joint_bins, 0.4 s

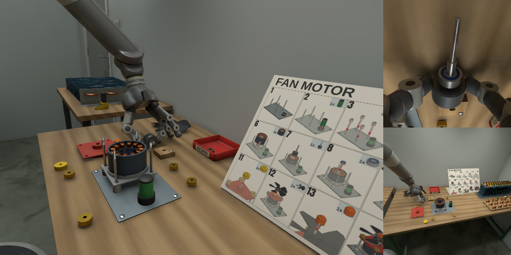R joints 17 35 -1 101 -43 47 3, 592 -276 826, 2 -37 -93, 98 -16 8, 39, tips 0 -31 174, 30 95 176, 0 32 179, -30 94 176. Torso joints 657. Camera 223 -852 1111, 66 67 -33, 73 -69 5

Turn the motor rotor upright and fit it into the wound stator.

128 128 128 128 128 128 128 99 128 118 129 128 146 117 128 135 128 128 145 118 128
